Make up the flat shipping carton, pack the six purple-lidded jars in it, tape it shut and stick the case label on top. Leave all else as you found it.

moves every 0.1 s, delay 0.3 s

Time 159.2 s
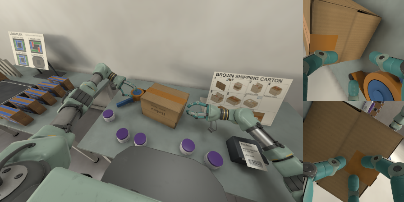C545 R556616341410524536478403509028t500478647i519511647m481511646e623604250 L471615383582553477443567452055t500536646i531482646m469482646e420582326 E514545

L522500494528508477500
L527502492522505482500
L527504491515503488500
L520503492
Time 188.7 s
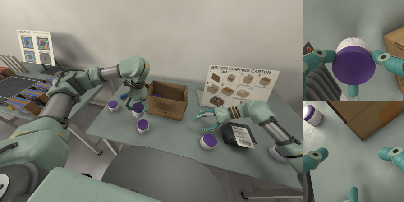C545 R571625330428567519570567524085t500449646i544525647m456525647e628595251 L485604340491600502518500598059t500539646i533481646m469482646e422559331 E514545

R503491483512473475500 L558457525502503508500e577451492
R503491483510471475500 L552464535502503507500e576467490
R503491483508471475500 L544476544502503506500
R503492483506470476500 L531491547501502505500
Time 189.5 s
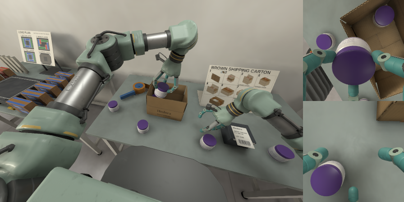C545 R575622320465593509562516577085t500449646i544525647m456525647e630585256 L518582356475597505524501597059t500539646i533481646m468482646e466532331 E514545

R505495475498470479500
R506503473498477484500
R507510474498485490500
R506512480
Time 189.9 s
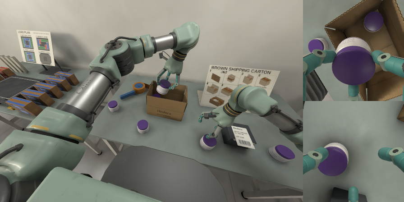C545 R576621314486599504535501594085t500449646i544525647m456525647e630579260 L521584364473596506525501597059t500539646i533481646m468482646e473536330 E514545

R503508487499497498500
hold
hold
hold
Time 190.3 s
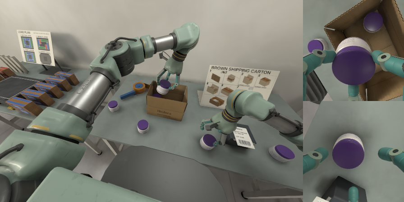C545 R579623306499600501515500599085t500449646i544525647m456525647e631577260 L521584364473596506525500597059t500539646i533481646m468482646e473536330 E514545

hold
hold
hold
L498498499
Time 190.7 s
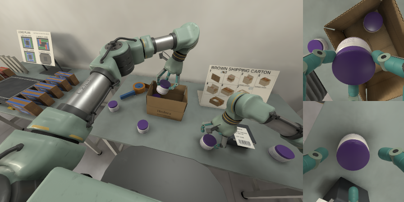C545 R579624305500600500514500599085t500449646i544525647m456525647e631578259 L521584364473596506525500597059t500539646i533481646m468482646e473536330 E514545

hold
L497498498
Lt500491498m509506498
L498498498
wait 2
R499507499 L494512501500501500500
R499515498t500503500i498499500m502499500 L489527503499502500500
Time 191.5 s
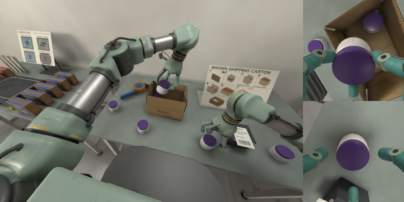C545 R579624305500600500514500599085t500449646i544525647m456525647e631578259 L521585364473596506525500597059t500539646i533481646m468482646e472536331 E514545

R499522498t500504500i495497500m505497500 L484546504t500492498i491507498m508505498
R498524499i497498500m503499500 L481557505
R499521499t500505500i495497500m505497500 L480565504
R499517499t500512498i486492497m514492497e494518497 L479567504
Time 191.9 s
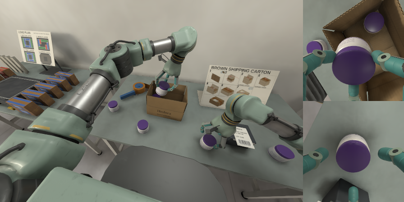C545 R579626305500600500514500599083t500450646i543525647m457525647e631579259 L519589365473596506526501597059t500539646i533481646m468482646e471538331 E514545

R499510499t500505500i496498500m504497500 L481563502
Rt500504501i496498501m504498501 L482556502
R499501499t500502500i496498500m504498500 L485548501
Rt500511498i485491496m515492496 L486542501e491539496
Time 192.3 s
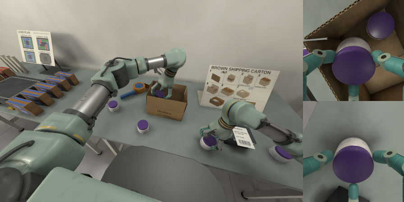C545 R580633305500600500514500599062t500460646i533519645m467519646e630584257 L514609366473596506526502596060t500539646i533481646m468482646e466553334 E514545

Rt500518495i477487491m523487491 L489533501
Rt500515496i480489493m520489493 L491525501
Rt500512497i483491495m517491495 L494516500501500500500
Rt500510498i486492496m514492496 L496511499t500494499i493505498m506503499
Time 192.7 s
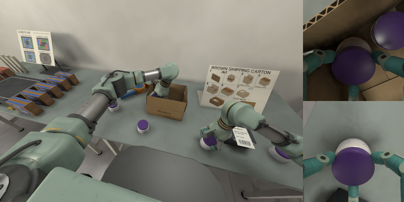C545 R580634305500600500514500599058t500462646i532518646m468518646e630586257 L509625367473596506526502596060t500539646i533481646m468482646e461568334 E514545

Rt500508498i488493496m512493496 L497505499t500498500i498502500m502501500
Rt500507498i489494497m511494497 Lt500501500i501500500m499500500
Ri490494497m510494497 Lt500502500i502499500m498499500
Rm510495497 Lt500503500i503498500m497498500
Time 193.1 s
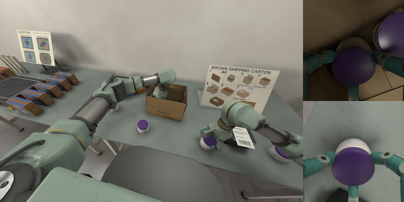C545 R580634305500600500514500599059t500462646i532519646m468518646e630586257 L508630367473596506526501596060t500539646i533481646m468482646e460572333 E514545

Lt500503500i503498500
Ri489494497m511494497 Li504498500
hold
Li503499500
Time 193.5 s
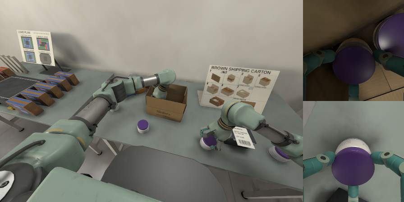C545 R580634305500600500514500599059t500461646i532518646m468518646e630586257 L508630368473596506526501596066t500542646i534480647m465480647e460572333 E514545

Lt500502500i503499500
hold
hold
hold
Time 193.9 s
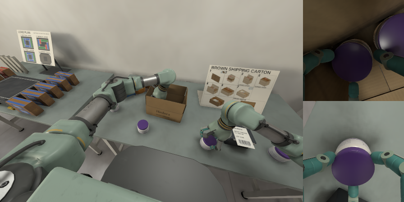C545 R580634305500600500514500599059t500461646i532518646m468518646e630586257 L508630368473596506526501596068t500543646i536479647m464480647e460572333 E514545

Li503499500
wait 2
R499492499 L499492499
R499484499 L499485499
R499470499 L502474498
R499461500 L505464497t500499500
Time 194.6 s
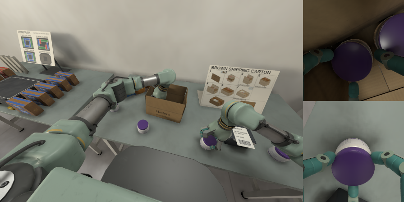C545 R580634305500600500514500599059t500461646i532518646m468518646e630586257 L508630368473596506526501596069t500544646i537479647m464480647e460572333 E514545

R498466499 L511450496t500498500i501500500
R499478499 L516438495t500499500i499500500m498499500
R499489499 L519429494
R498493500 L518426494
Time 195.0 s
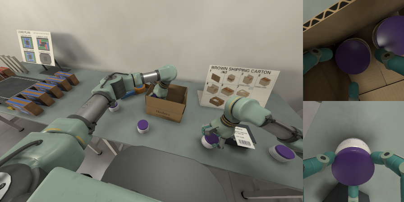C545 R580626305500600500514500599059t500461646i532518646m468518646e631581258 L508623367473596507526501596070t500544646i539478647m464480647e460568334 E514545

R488487506500499499500 L507434493m499499500
R476477513501499498500e485486531 L492445492
R463466521501498497500e476475546 L471459489499500498500
R454457527502497496500e467468555 L454469487499500496500
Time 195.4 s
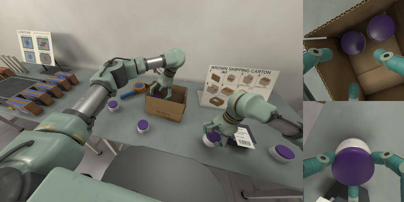C545 R579623305500600500514500599059t500461646i532518646m468518646e631577259 L514603366473596507526501596071t500543646i538478647m463479647e464553334 E514545

R448452529502497495500 L441477483498500494500e432481501
R446450530503496494500 L435483481498500493500e424486497
R446449530503496494500 L433488479498500492500
R447449531504496494500 L432491478497500492500
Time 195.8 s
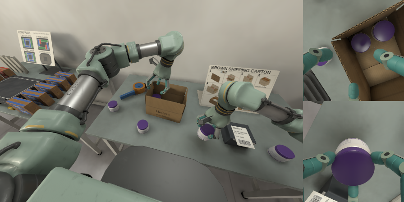C545 R569613311503600501512498599059t500461646i532518646m468518646e626571271 L506590363475597507527500596071t500543646i538478647m462479647e458541334 E514545

R447450533504496494500 L432494478497500491500
R448452536504496494500e440455538 L431495479497500491500
R449454539503496494500e437456533 L431496479497499491500
R450457543503496494500e434458528 L432496479497500491500
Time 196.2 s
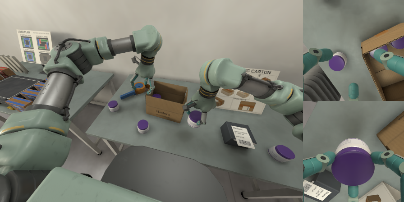C545 R552597323510599505507494600059t500461646i532518646m468518646e609551290 L485586357484599504527500596071t500543646i538478647m462478647e428537331 E514545

R454462548503496494500 L434496479497500492500
R460468552503497495500 L437496480498500493500
R469477552503498496500 L443496482498500495500
R478485549503498497500 L451496484499500496500
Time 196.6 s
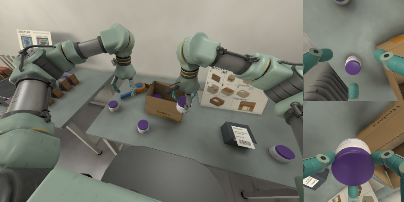C545 R539585334515599508503492600059t500461646i532518646m468518646e595541298 L467586351493600502527500596071t500543646i538478647m462478647e410540325 E514545

R488492535 L468497488
hold
L494498496
hold
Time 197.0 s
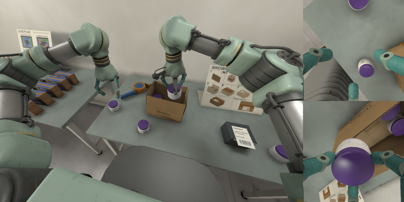C545 R529578350520598510500490599059t500461646i532518646m468518646e576534303 L450585346500600500527500596071t500543646i538478647m462478647e393543314 E514545

hold
hold
Ri488493497
hold
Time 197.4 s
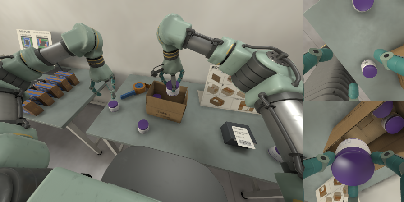C545 R528578353520597511500489599059t500461646i532518646m468518646e572535305 L447585345500600500527500596071t500543646i538478647m462478647e388544311 E514545

L502498499
R502499497 L503498499
hold
hold
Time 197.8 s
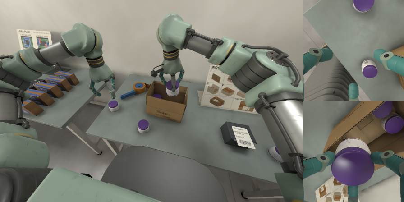C545 R528578353520597511500488599059t500461646i532518646m468518646e572535305 L447585345500600500527500596071t500543646i538478647m462478647e388544311 E514545

R501498498
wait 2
B503499500
B513498499
B525496498
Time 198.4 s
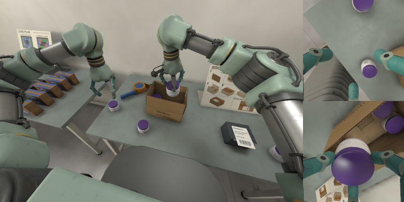C545 R529578353520597511500488599059t500461646i532518646m468518646e572535305 L447585346500600500527500596071t500543646i538478647m462478647e389544311 E514545

B536494496
B540493496
B538493496
R500497497500500500500 B529495497
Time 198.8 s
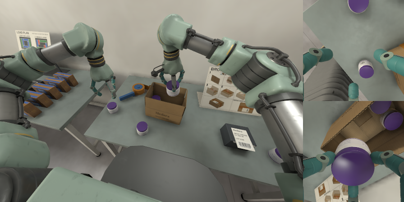C545 R529578354520597512500488599059t500461646i532518646m468518646e572535305 L448585347500600501527499596071t500543646i538478647m462478647e389544312 E514545

R498494492 B515497499
hold
hold
hold
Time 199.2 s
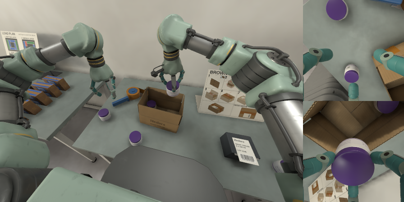C545 R528579352520597511500489599059t500461646i532518646m468518646e571534302 L446585344500600499527501596071t500543646i538478647m462478647e387544308 E514545

hold
hold
hold
hold
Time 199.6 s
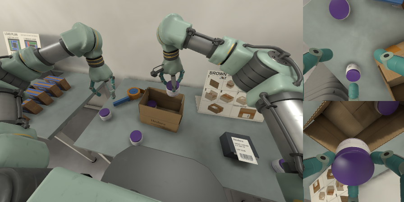C545 R529577353520597512500488599059t500461646i532518646m468518646e573534306 L447584346500600501527499596071t500543646i538478647m462478647e389544312 E514545

hold
hold
hold
hold
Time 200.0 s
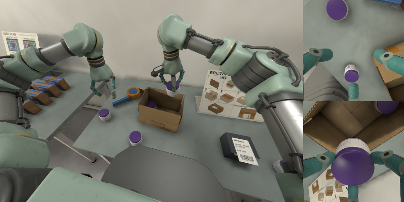C545 R528578353520597511500489599059t500461646i532518646m468518646e572535304 L447585345500600500527500596071t500543646i538478647m462478647e388544311 E514545

R501503498500501500500
R500506496500502500500
R500510494500503500500
R501513494500503500500
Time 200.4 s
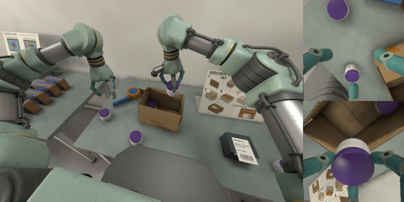C545 R529578353520597511500489599059t500461646i532518646m468518646e572535305 L447585346500600500527500596071t500543646i538478647m462478647e389544311 E514545

R503526496500503501500
R507541499500503501500
R510555501e509550504
R513563504e509557503
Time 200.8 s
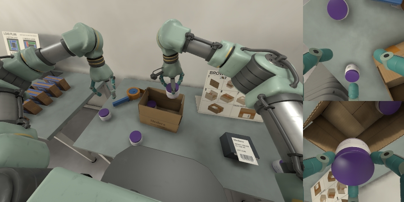C545 R529582352520597510502489599059t500461646i532518646m468518646e573536305 L447585346500600500527500596071t500543646i538478647m462478647e389544311 E514545

R514566505e506563501
R515567505
R514563504 L500498498
R513557504
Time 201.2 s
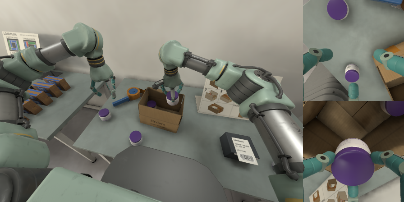C545 R531598353520598510505489599059t500461646i532518646m468518646e576548306 L447585346500600500527500596071t500543646i538478647m462478647e389544311 E514545

R511549504
R510542503
R508534502e497532494
R506525501
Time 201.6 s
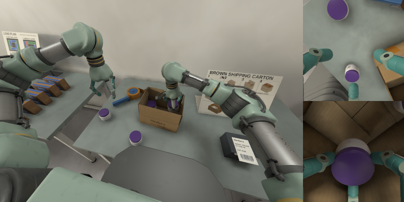C545 R536619355520598510505489599059t500461646i532518646m468518646e578568304 L447585345500600500527500596071t500543646i538478647m462478647e388544311 E514545

R504516500
R503509500t500506499i492495498m508496498
R502504499t500502500i497498500m503499500
Rt500499500i501500500m499500500
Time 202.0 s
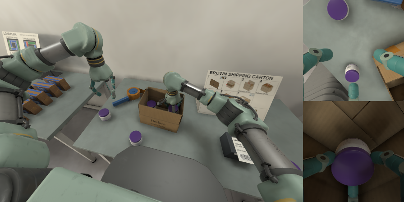C545 R537629356520598510505489599059t500461646i532518646m468518646e578575303 L447585345500600500527500596071t500543646i538478647m462478647e388544311 E514545

Rt500498500i502501500m498501500
Rt500497500i503502500m497502500
Rt500497500
Rt500499500
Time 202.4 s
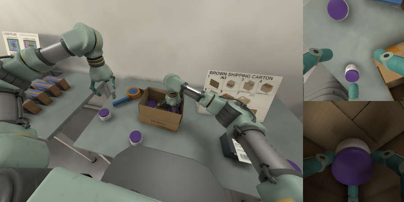C545 R538630356520597510505489599062t500460646i534519647m467518647e578577302 L447585346500600500527500596071t500543646i538478647m462478647e388544311 E514545

Rm498501500
Rm498501499
hold
Rm498501499
